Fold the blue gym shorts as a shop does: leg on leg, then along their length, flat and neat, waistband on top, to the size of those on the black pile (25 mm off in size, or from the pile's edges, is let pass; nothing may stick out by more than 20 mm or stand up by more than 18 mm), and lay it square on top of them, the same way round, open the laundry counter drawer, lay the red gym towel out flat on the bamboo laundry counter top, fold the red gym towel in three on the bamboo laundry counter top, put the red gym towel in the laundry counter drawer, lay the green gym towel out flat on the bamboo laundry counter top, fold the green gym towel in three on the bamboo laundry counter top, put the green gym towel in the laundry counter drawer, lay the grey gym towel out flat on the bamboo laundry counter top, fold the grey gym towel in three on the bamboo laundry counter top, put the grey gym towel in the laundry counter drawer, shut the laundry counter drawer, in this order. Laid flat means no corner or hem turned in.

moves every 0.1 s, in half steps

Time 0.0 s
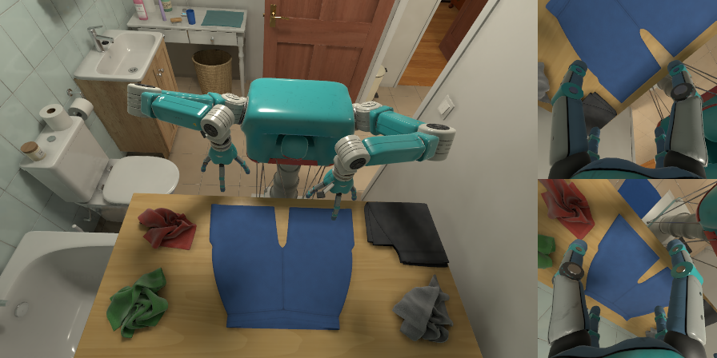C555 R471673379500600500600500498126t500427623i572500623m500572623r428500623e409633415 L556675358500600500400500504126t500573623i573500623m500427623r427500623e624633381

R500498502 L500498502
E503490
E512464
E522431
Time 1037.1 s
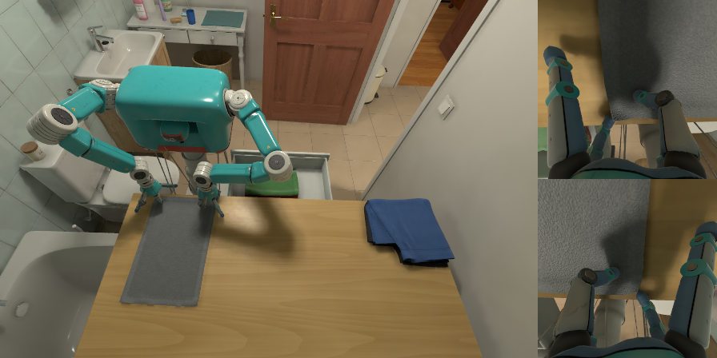C555 R386756398504600496431506572037t500477624i596500608m500527623r405500610e345641394 L444756395496600496427495432041t500519624i592500612m500465623r408500612e516684393

Rm500496500 Lt500495500
R498504502m500496501 Lt500493499
Lt500497499m500501500
Rt500500501m500496501 Lt500491495i503500498m500513497r497500497
Rt500501500m500496500 Lt500482489i501500499m500528490r499500499
Rm500495500 Lt500474482i498500502m500539480r502500501
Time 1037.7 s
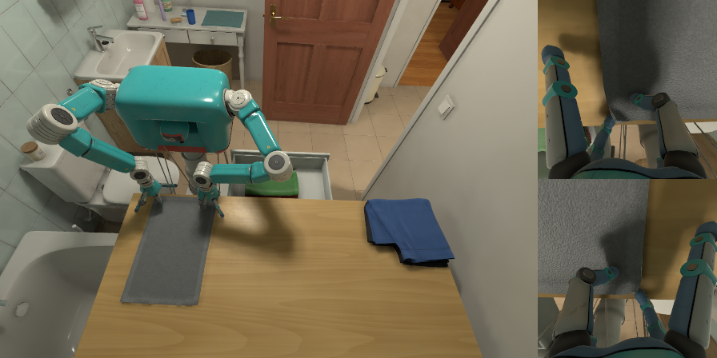C555 R386756398504600496431505572035t500475624i596500608m500523623r405500610e345641394 L443756395496600496427495432023t500511620i594500611m500475621r408500612e516684393

Rm500495500 Lt500478485i495500504m500531482r504500503
L500500500t500486492i495500504m500520489r504500503
Rt500499500m500496500 Li495500504r502500502
Rm500496500 L498502500t500486491i495500504m500521487r501500501
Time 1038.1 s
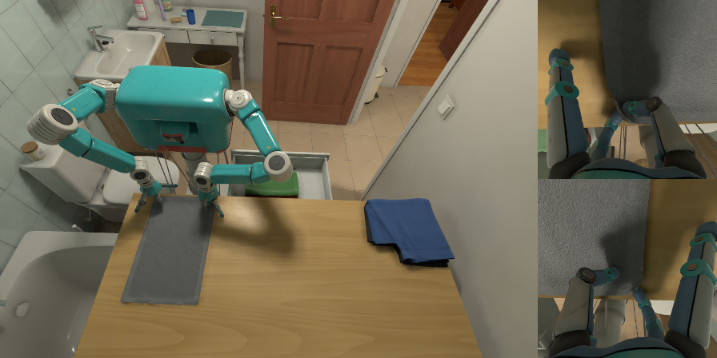C555 R386756398504600496431506572030t500476623i596500608m500519623r405500610e345641394 L444757395496600496427495431002t500501617i589500615m500486618r415500617e516685393

Rm500496500 L500504500t500484489m500523485
Rm500496500 L500504500t500483488m500524484
Rm500496501 Lt500482488m500525484
R498504500m500496501 Lt500482487
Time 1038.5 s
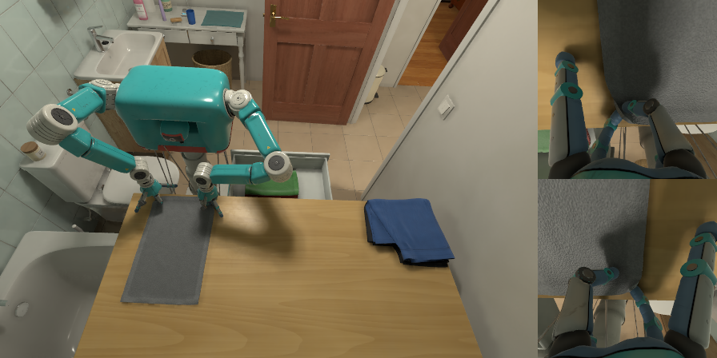C555 R386756398504600496431506572025t500475623i596500608m500514623r405500610e345641394 L443757395496600496427494431001t500499618i585500617m500485619r415500617e516685393

Rm500496500 Lm500526483r501500500
Rm500496500 L502506500t500482486m500527482
Rm500496500 Lm500528481
Rm500496500 L502504500
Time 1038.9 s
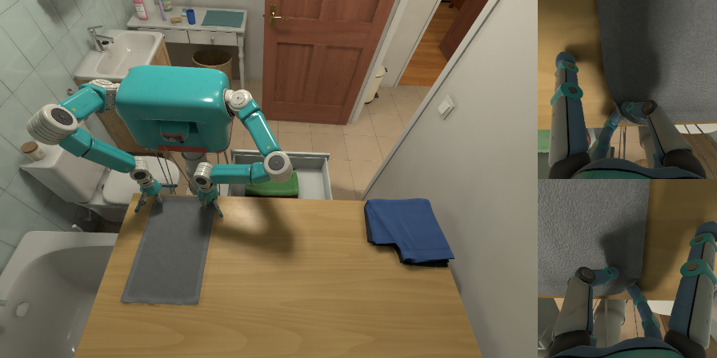C555 R386756398504600496431506572021t500475623i596500608m500509623r405500610e345642394 L443757395496600496427494431001t500498619i585500617m500484620r419500620e516685393

Rm500496501
Rm500496501 Lt500482485
Rm500496501
R500506500m500494502
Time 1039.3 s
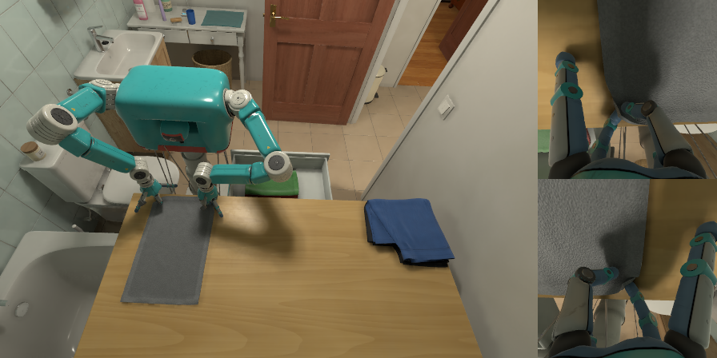C555 R386756398504600496431506572016t500475623i596500608m500504623r405500610e345642394 L443757395496600496427494431001t500498619i585500617m500484620r420500620e516685393

R500504500m500494502 L502504502m500529480
Rt500504499m500491498r499500499
Rt500516494i498500502m500481484r501500501
Rt500525487i495500504m500470469r504500503 L502504500
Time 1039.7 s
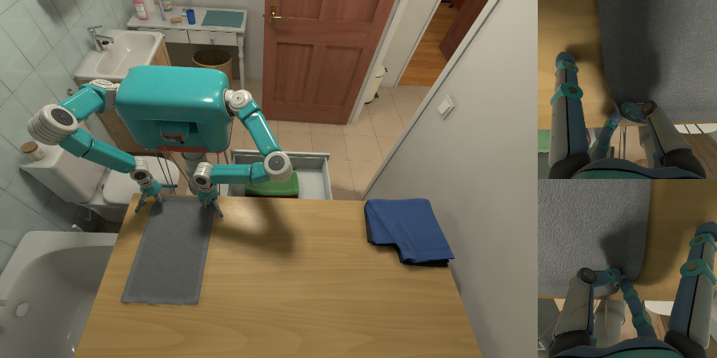C555 R386756398504600496431506572000t500480621i596500609m500493621r406500610e345642394 L443757395496600496427495431001t500498619i585500617m500484620r420500620e516685393

R498502502t500525485i493500505m500471468r506500505
Rt500522487i494500505m500471470r506500505
R498502502i495500504r505500504
R498504502i494500504r505500503
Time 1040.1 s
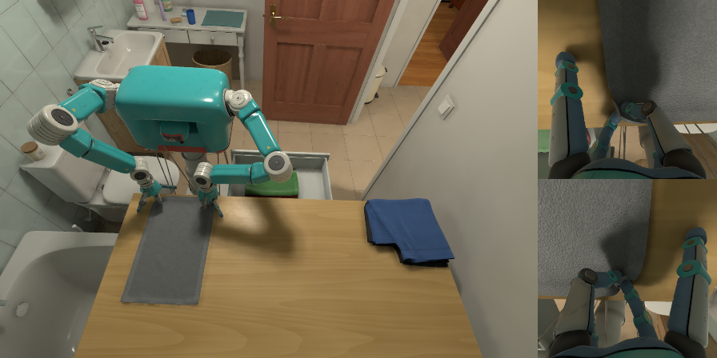C555 R386757398504600496431506572000t500481621i589500615m500494620r412500615e345642394 L443757395496600496427495431001t500498619i585500617m500484620r420500620e516685393

hold
Ri495500503r502500501
R498504502i494500503r505500503
Ri494500503r506500503
Ri494500503
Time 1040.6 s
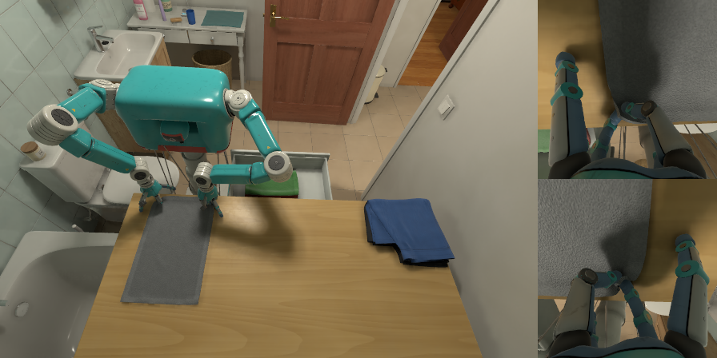C555 R386757398504600496431506572000t500481621i579500620m500494620r420500620e345642394 L443757395496600496427495431001t500498619i585500617m500484620r420500620e516685393

Ri495500503r504500502
Ri496500502r504500502
Rr504500502
hold
R498506502
L502502500
R498504502
L502504500
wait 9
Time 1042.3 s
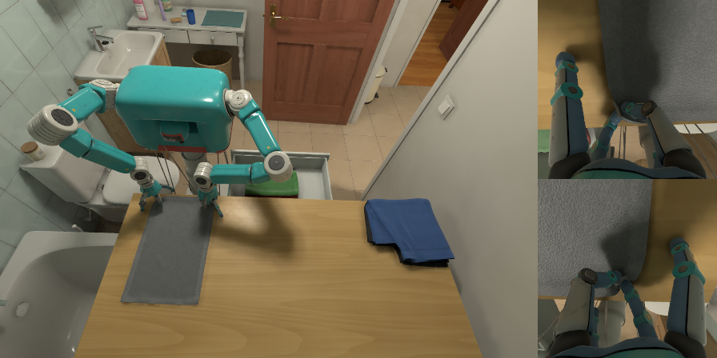C555 R386757398504600496431506572000t500481621i575500622m500494620r425500622e345642394 L443757395496600496427495431001t500498619i585500617m500484620r420500620e516685393

R498494502 L502496500
R500486502500502500500 L500484500500498500500
R502478502500504500500 L498476500
R502470502 L498470502498498502500
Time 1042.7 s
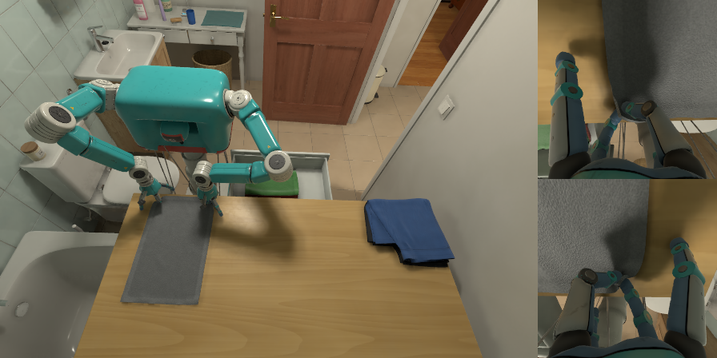C555 R386753398504600496433506574000t500481621i575500622m500494620r425500622e345640394 L443753395496600496428494431001t500499619i585500617m500484620r420500620e516683393

R502468502500504500500 L498468502498496502500
R502468502500504500500 L498466500
R500466504500506500500 L500464500500494500500
R502464504500510500500 L500462502500490500500
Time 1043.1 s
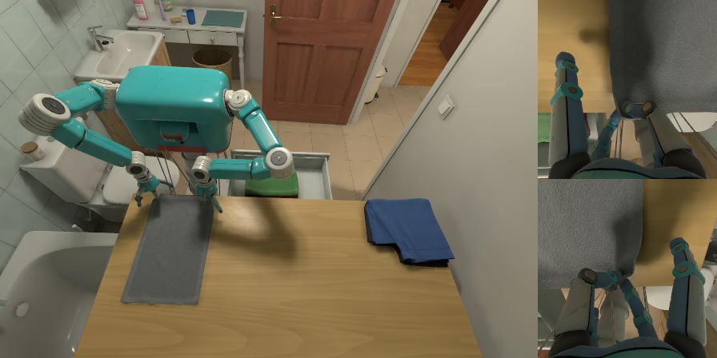C555 R387747398504600495436506576000t500481621i575500622m500494620r425500622e343635397 L443746394495600495431493428001t500499619i585500617m500484620r420500620e517679393

R502464504500512500500 L500460502500488500500
R502462502500512500500 L500460502500488500500
R500462502500512500500 L500460500500488500500
R502462504500512500500e492472518 L500458500500488500500
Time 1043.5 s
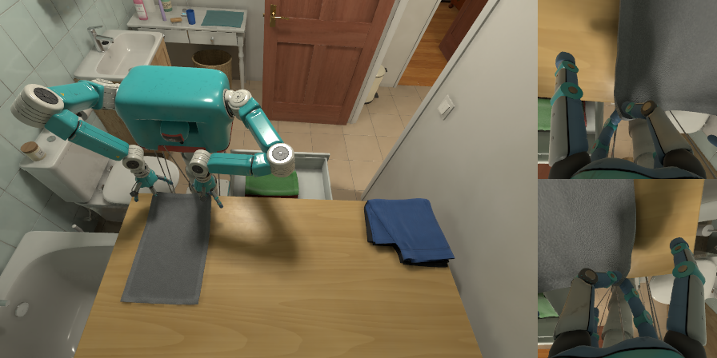C555 R387739398504600495443506582000t500481621i575500622m500494620r425500622e340629400 L443738394496600495438493422001t500499619i585500617m500484620r420500620e517675393

R502460504500512500500 L500458502500488500500
R502458506500512500500 L502458502500486500500
R500458506500512500500 L500456502500486500500
R500458504500514502500 L500456500500488500500
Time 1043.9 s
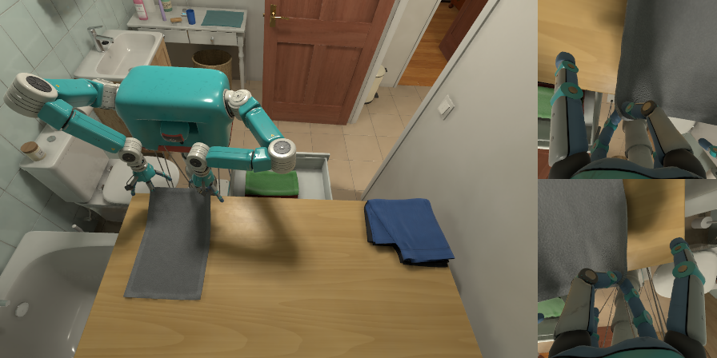C555 R387730399503600495451506587000t500481621i575500622m500494620r425500622e337624404 L443729394496600494446493416001t500499619i585500617m500484620r419500620e518669393

R502458502500514500500 L502458500500488500500e502468504
R502460502500512500500 L502456500500486500500m500529479
R500460504500512500500e490476518 L500458502500486500500
R502460504500514500500 L500458502500486500500
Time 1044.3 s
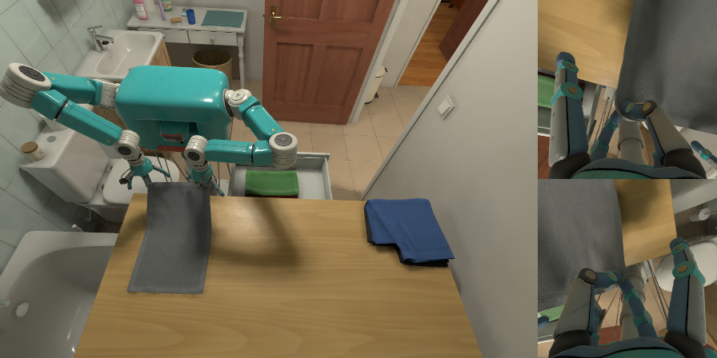C555 R388721399502600494460506592000t500481621i575500622m500494620r425500622e334619408 L444720394497600494455493411001t500498619i585500617m500484620r419500620e518663394

R502460502500514500500 L500458502500486500500
R502460502500512500500 L500460502500488500500
R502462502500512500500 L500460500500488500500
R502464502500512502500 L502462500500488500500
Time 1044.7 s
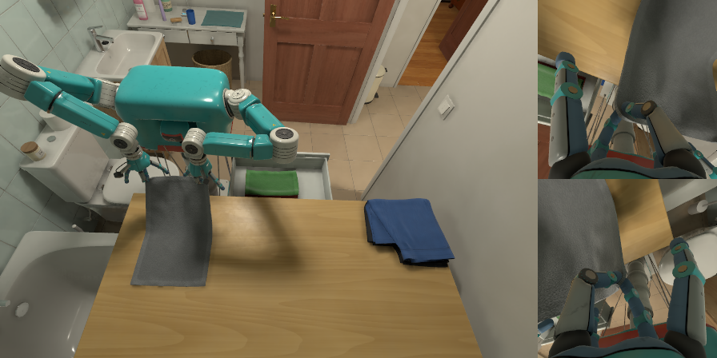C555 R388714400502600494469506595000t500481621i575500622m500494620r425500622e331615412 L444711394497600494464493407001t500498619i585500617m500484620r419500620e518657395

R502464502500512502500e495484520 L502464502500488500500
R500466502500512500500e495484520 L500466502500488500500
R500468504500510500500 L500468502500490498500
R502470504500510500500 L500468502500490500500
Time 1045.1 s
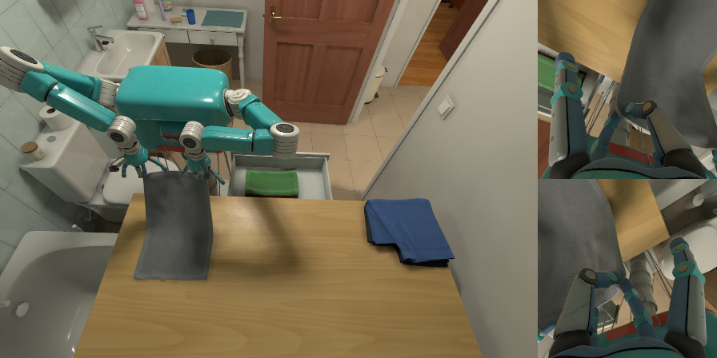C555 R388707400501600494477506597000t500481621i575500622m500494620r425500622e330612416 L444704394499600494472494404001t500498619i585500617m500484620r419500620e518653396

R502472502500510500500 L500472502500492500500
R502474502500508500500 L500476502500492500500
R500484502 L500484502
hold
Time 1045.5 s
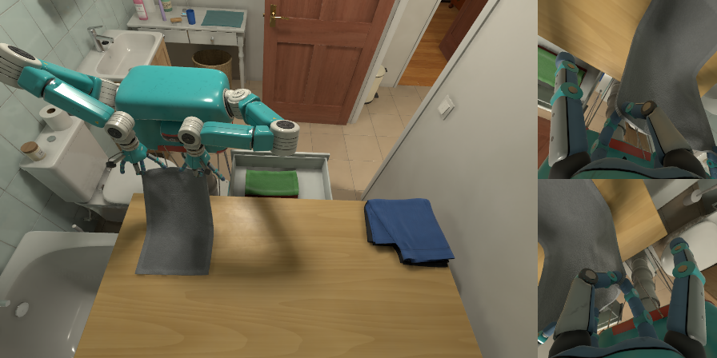C555 R389703400501600494482506598000t500481621i575500622m500494620r425500622e328611418 L444701394498600494476493403001t500498619i585500617m500484620r419500620e517650397

hold
L500498500
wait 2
R498492502498502500500 L504494502
R498486502 L508488502500498500500
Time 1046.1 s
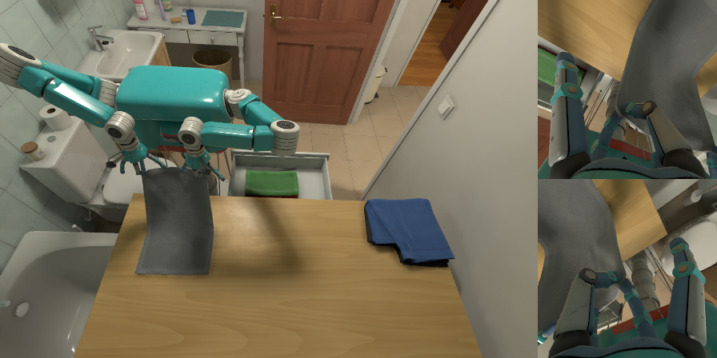C555 R388702400501600494482506598000t500481621i575500622m500494620r425500622e328610418 L444700394498600494476494403001t500498619i585500617m500484620r419500620e518650397

R498482504500502500500 L512484504498496500500
R500480504500502500500 L514482502
R500478504498502498500e494490514 L514482502500498500500
R498480504500504498500e494490514 L512482502500496500500
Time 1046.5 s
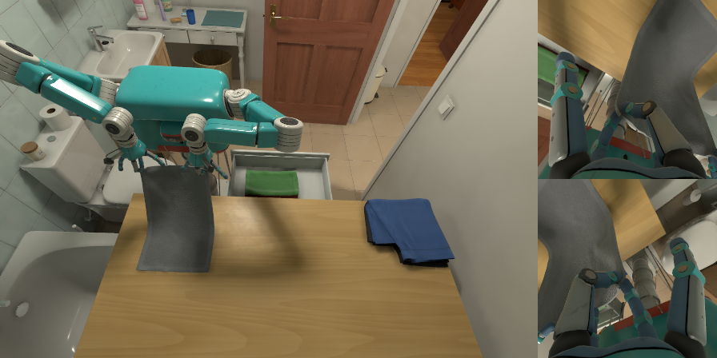C555 R388699400501600493484507598000t500481621i575500622m500494620r425500622e327609420 L447697394498600493478493403001t500498619i585500617m500484620r419500620e520649399

R498482504500504500500 L510484504
R498484502 L510486502500498500500
R500490502
hold
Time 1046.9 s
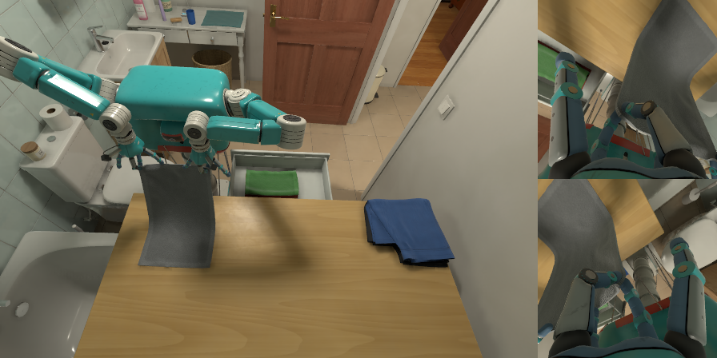C555 R388696401501600493486507599000t500481621i575500622m500494620r425500622e326608422 L449695394498600493480493402001t500498619i585500617m500484620r419500620e522648401

hold
hold
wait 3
R500512504500502500500 L500512504500498500500
R500526504500504500500 L500526504500496500500
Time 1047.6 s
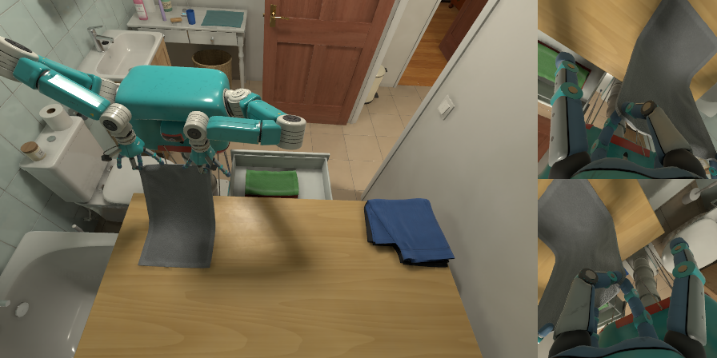C555 R388697401501600493486507599000t500481621i575500622m500494620r425500622e326608421 L449696394499600493481493402001t500498619i585500617m500484620r419500620e522648401

R500534504500506500500 L502536504500494500500
R500536506500506500500 L502538504500494500500
R500538506500506500500e524504487 L500540504500492500500
R500540504500508500500e528504487 L500540504502492500500
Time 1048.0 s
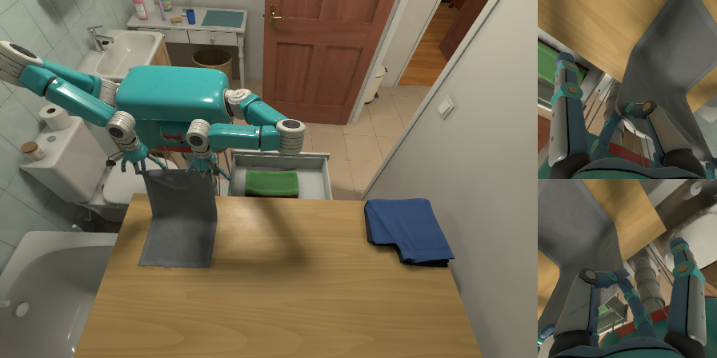C555 R388706402501600493491507599000t500481621i575500622m500494620r425500622e330610418 L449705395499600493485493401001t500498619i585500617m500484620r419500620e522653399

R502540504500508500500e528508485 L500542504502492500500
R502542504502508500500e528510483 L502542502500492500500
R500540502502508500500e530510485 L502540502500492500500
R502536502500508500500 L500536502500492500500
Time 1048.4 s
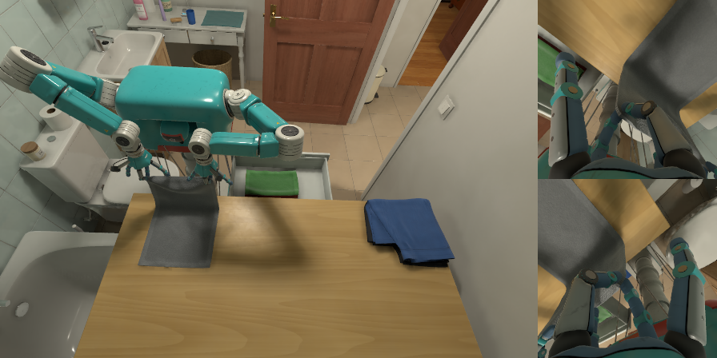C555 R388715402500600494497506600000t500481621i575500622m500494620r425500622e336612415 L449714395499600494491494401001t500498619i585500617m500484620r419500620e522658398

R502534502500508500500 L500536502500492500500
R502532502500510500500 L502532502500492500500
R502530498502514500500 L502530500502486500500
R502526494502520500500 L502528494504478500500
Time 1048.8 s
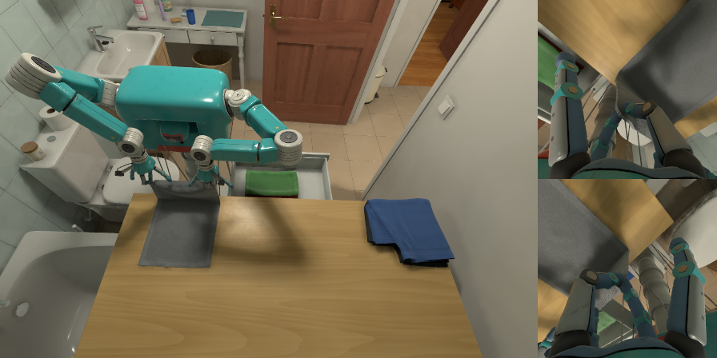C555 R389723402500600495505505600000t500483620i575500622m500492619r425500622e342614412 L450722395500600495499495400001t500498619i585500617m500484620r418500620e522663397

R502522488504526500500m500473472 L502524486504474500500
R501520480504528500500e514516486 L502522482504474500500
R501518476504526498500e512516486 L501518478502474502500
R501514474502524498500m500473472 L501516476502476502500
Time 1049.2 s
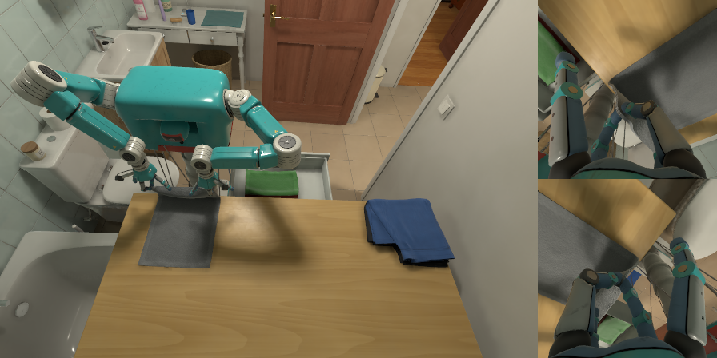C555 R389728398500600498525502597000t500483620i575500622m500492619r425500622e345618408 L450728391500600498519498402001t500498619i585500617m500484620r418500620e522666396

R501512476502520500500 L501512476502478500500
R501510478502518500500 L501508480502482500500
Rm500472472 L502504488502490500500
R500498498500504500500
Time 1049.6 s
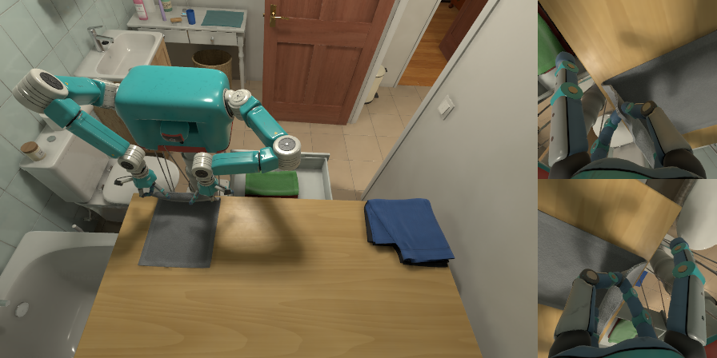C555 R389731393500600500537500593000t500483620i575500622m500491620r425500622e345621406 L450730386500600500531500405000t500498619i585500617m500484620r418500620e522668396

hold
hold
hold
hold
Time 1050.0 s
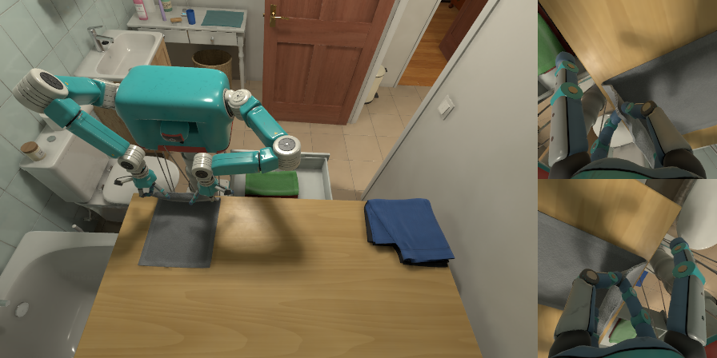C555 R389731393500600499537501593000t500483620i575500622m500491620r425500622e345621406 L450730386500600500531500405000t500498619i585500617m500484620r418500619e522668396

hold
Rm500472471
hold
hold
Rt500521487
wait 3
R500502496502504500500 L502502496502494502500
R500504488504508498500 L504506490502490502500
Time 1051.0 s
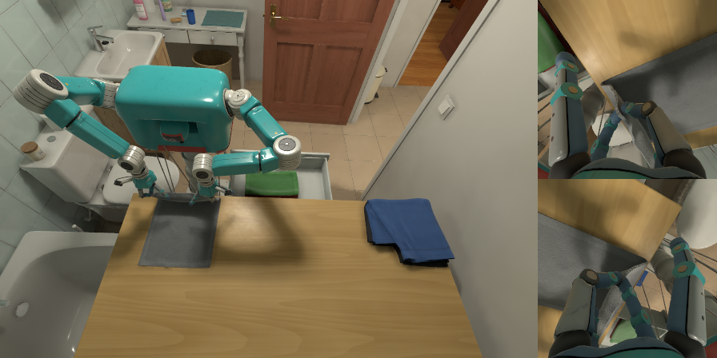C555 R389731392500600500539500592000t500483621i575500622m500491620r425500622e345621405 L450731386499600501534501406000t500498619i585500617m500484620r418500619e522668396

R500506484504512498500 L506508486502488502500e500500502
R498508484504512498500 L506510486504488502500
R498510484504514498500 L506510486504486502500
R498510482504514498500 L506512484504484502500
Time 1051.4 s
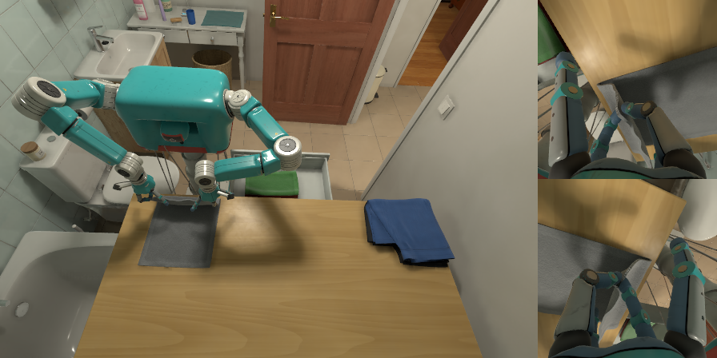C555 R389733388502600503548496588000t500483621i575500622m500491620r425500622e342625403 L452734382498600503543504410000t500498619i585500617m500484620r417500619e523669397

R497512480504514498500e498516488 L504512482504486502500
R499512478504512498500 L502514484504488502500
R499512478502512498500 L502514484502488502500
R499514480502512498500 L502514482502488502500
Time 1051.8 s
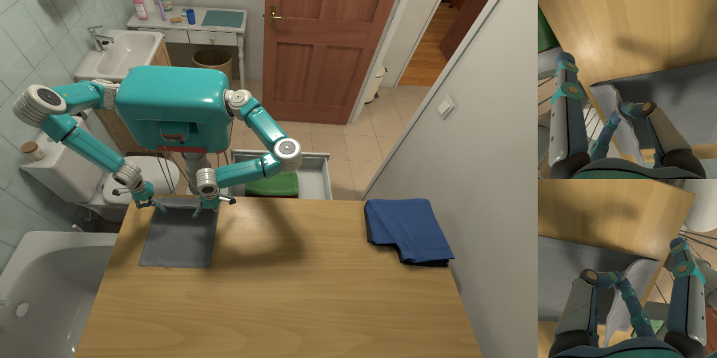C555 R389737383504600506556493583000t500483621i575500622m500491620r425500622e341630400 L452737378496600506551507415000t500498619i585500617m500484620r417500619e523672396

R499516480504510498500 L502516482502488502500
R499516480504510498500 L502516482504490502500
R499516480502510498500 L502516482504490502500
R499516480502510498500 L502516482502490502500
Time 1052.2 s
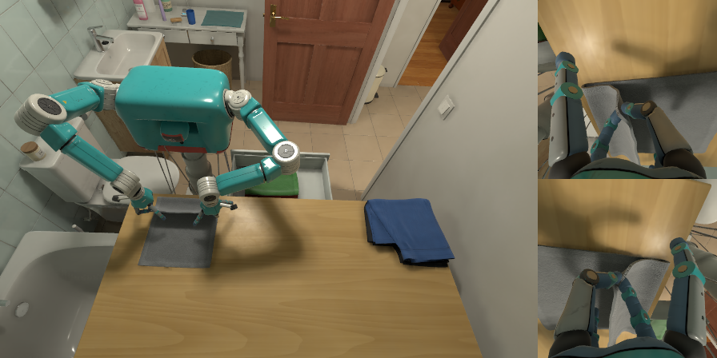C555 R389741378506599508562490578000t500483621i575500622m500490620r425500622e340635397 L452741374494599508558510419000t500498619i585500617m500484620r417500619e522675396

R498518482504510498500 L502518484502490502500
R498518482504508496500 L502518484502492504500
R500518482502508496500e500522490 L502518484502492504500
R500516484502508498500 L500518486502494502500
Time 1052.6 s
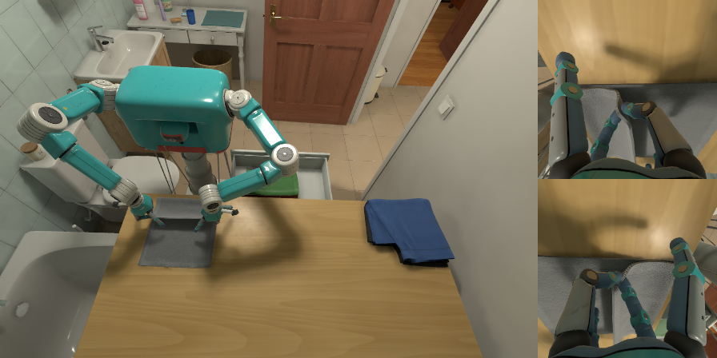C555 R389745374509599510567486573000t500483621i575500622m500490620r425500622e338641394 L452746370491599510563513423000t500498619i585500617m500484620r417500619e522678396

R500516486502506498500 L502518488502494502500
R498516486502506498500m500472471 L502516488502494502500
R500514486502506498500 L500516490502494502500
R500514490502506498500 L500516492502494502500
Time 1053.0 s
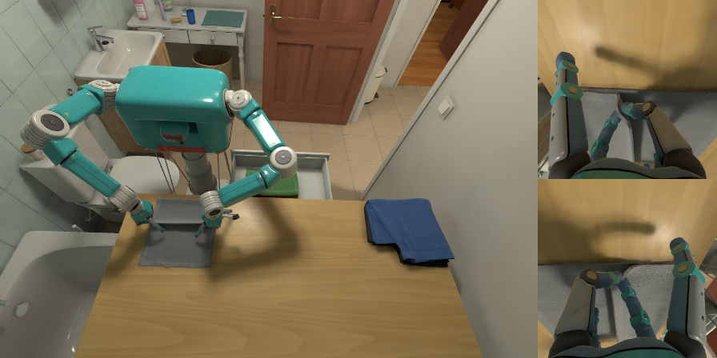C555 R389749371511599511569484570000t500482621i575500622m500490620r425500622e338646392 L452750367489599511566516426000t500498619i585500617m500484620r417500619e520681395

R500514492502506498500 L500514492502494502500
R500512492 L500510492502496502500
R500504496500502500500 L502504496
hold
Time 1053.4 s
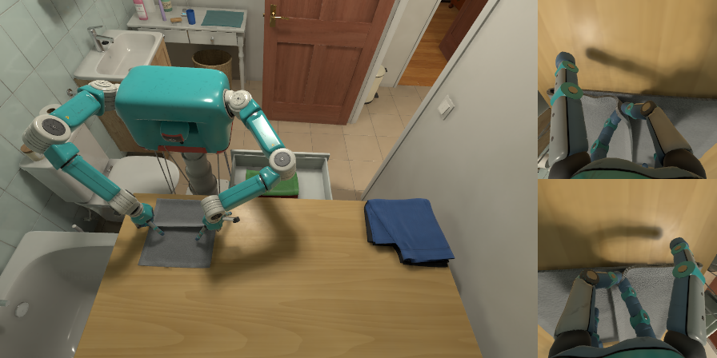C555 R389752369512599512571483568000t500482621i575500622m500490620r425500622e338649391 L452753365488598513567518428000t500498619i585500617m500484620r417500619e520683395

hold
hold
R498498500
hold
hold
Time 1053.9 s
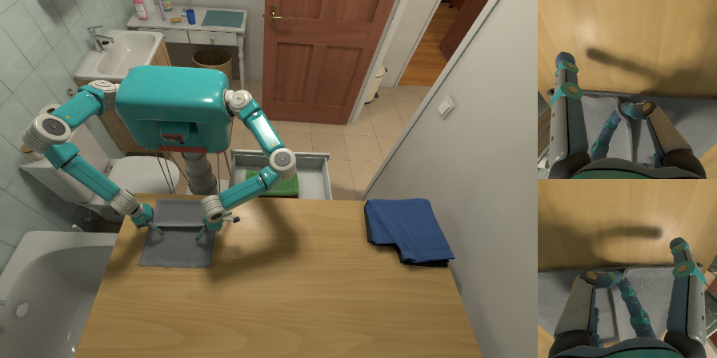C555 R389752369512599512571483568000t500482621i575500622m500490620r425500622e337649391 L452753366488598512567517428000t500498619i585500617m500484620r417500619e520683395

hold
Rt500519489i502500499m500476477r498500499 Lt500486488i501500500m500527482r497500498
Rt500508496i510500495m500496493r490500495 Lt500503498i505500496m500513493r496500497
Rt500495501i512500494m500522502r483500490 Lt500523503m500495501r492500494
Rt500490503i515500491m500538505r485500490 Lt500528504i510500492m500488503r487500490
Rt500488503i510500493m500539501r488500491 Lt500528504i510500492m500483504
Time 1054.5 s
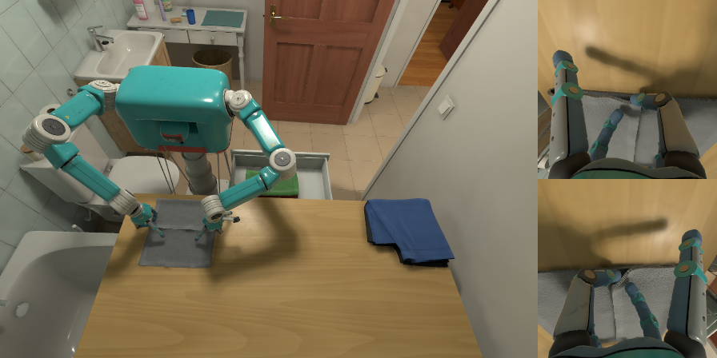C555 R389752369512599512571483568022t500477622i589500615m500512623r409500613e337649391 L452753366488598512567517428027t500520622i589500615m500479621r410500614e520683395

Rt500492502i506500495m500526501r493500494 Lt500514502m500489503
Rt500497500i504500497m500510499 Lt500504501r497500497
Rm500502501r497500497 Lm500499500r498500498
Rt500501500m500499501r498500498 Lt500499500r499500499
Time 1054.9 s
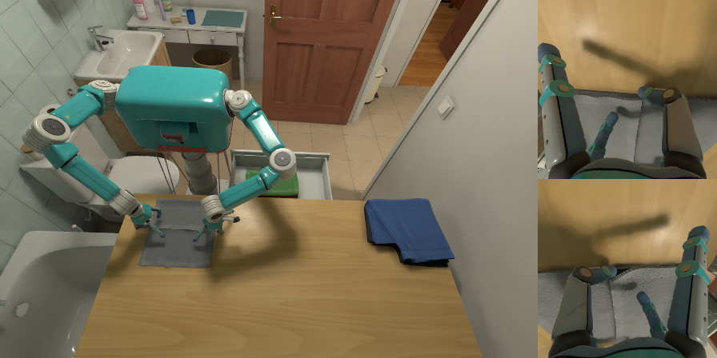C555 R389752369512599512571483568044t500472623i592500612m500529623r405500610e337649391 L452753366488598512567517428043t500528623i596500609m500472623r405500609e520683395

Ri503500497
Ri503500497r497500497
Ri503500497
Ri502500498
Ri504500496
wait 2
R496478500 L504478500
R492460498 L508460496500498498500
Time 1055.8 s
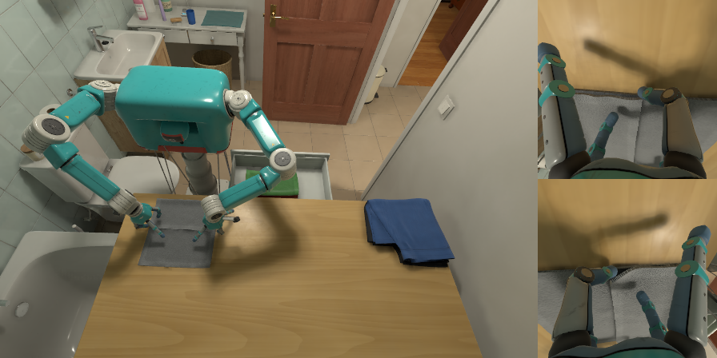C555 R389750369512599512571483568042t500473623i592500612m500528623r406500610e337648392 L453751365488598513567517428042t500528623i596500609m500472623r404500608e520682395

R492458494498502500500e476486507 L508454492
R492464490e480492505 L506460492498500498500
R494478484498500502500 L504476486
R497490480498500502500 L502492482498500498500
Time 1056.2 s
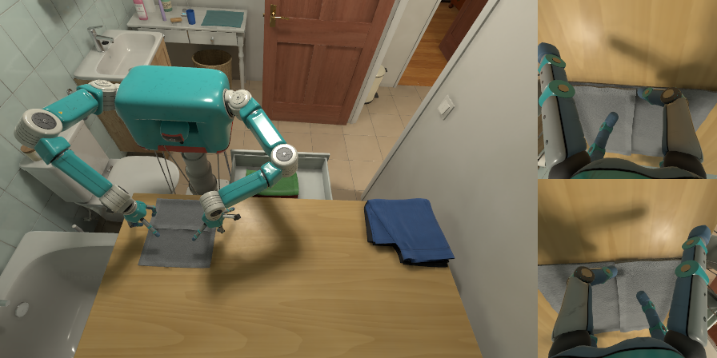C555 R387743366512599511572484568042t500473623i592500612m500528623r406500610e333645393 L454744363489599511568516428042t500528623i596500609m500472623r404500608e521678395

R499498474498500502500 L499498474
R499500466498500502500 L499498468498500498500
R499500458498500502500 L497498462498500498500
R499500454498500502500 L497500456498500498500
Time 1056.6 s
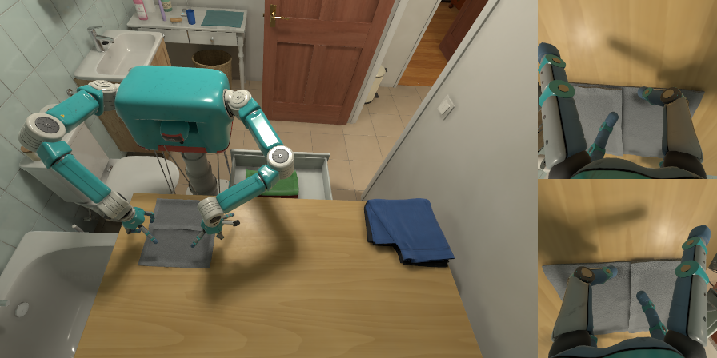C555 R387743359510599510572486568042t500473623i592500612m500528623r406500610e334649391 L454744356490599510568514428042t500528623i596500609m500472623r404500608e517678393

R499502446498500502500e522526491 L497502450496500498500
R498504440498500504500 L497502446496500498500
R498504438 L497504444498500498500
R498508436496500502500 L494506440498500498500
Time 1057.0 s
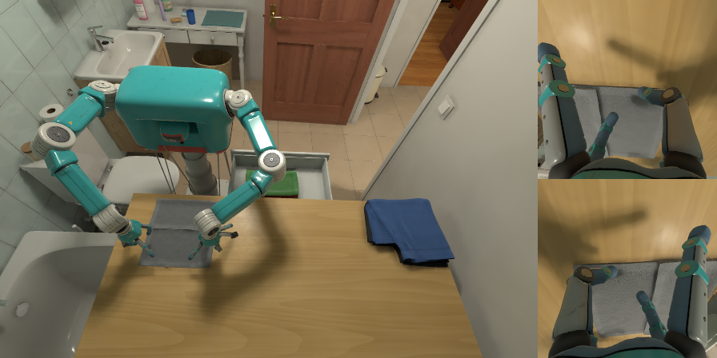C555 R387745346508599509572488568042t500473623i592500612m500528623r406500610e340657389 L453745344492599509568512428042t500528623i596500609m500472623r404500608e509680389

R498510434 L492506440496500498500
R498510434498500502500 L492506442496500498500
R499508444498502502500 L493506450498500498500
R499506454 L493504458
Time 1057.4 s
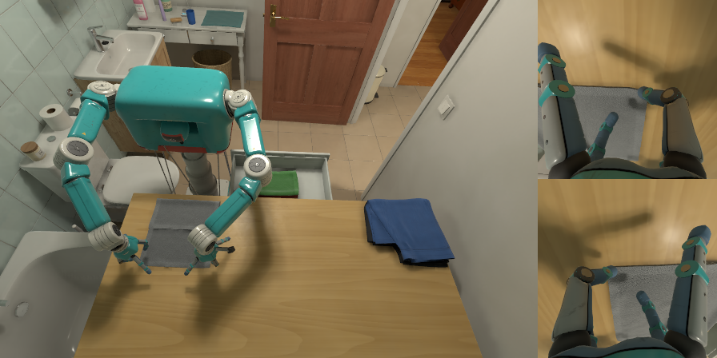C555 R387747332507599508572490568042t500473623i592500612m500528623r406500610e349671388 L451747331493599507568510428042t500528623i596500609m500472623r404500608e496682386

R499502466 L495502470498500498500
R500500484 L500500486
hold
L500496502
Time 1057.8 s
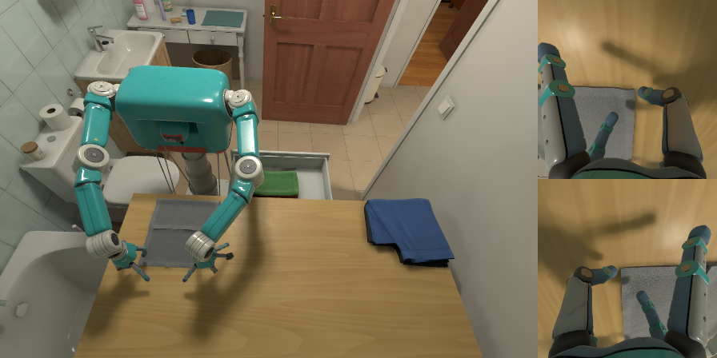C555 R387748327507599507573490568042t500473623i592500612m500528623r406500610e356678389 L451748326494600507568509428042t500528623i596500609m500472623r404500608e490683385

hold
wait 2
R502504502 L500506502
R502512502498500502500 L500514502
R504520504 L500520502
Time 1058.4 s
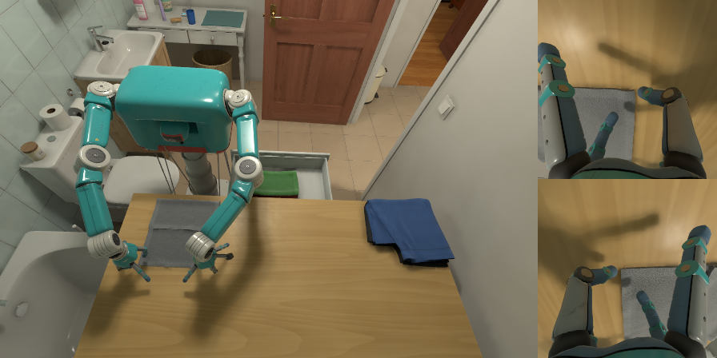C555 R387750327507600506573491568042t500473623i592500612m500528623r406500610e356679389 L451750326494600507569509428042t500528623i596500609m500472623r404500608e490684385

R504520504 L500520504
R504520504500498500500 L498518504
R504514502 L500516502
R502508504
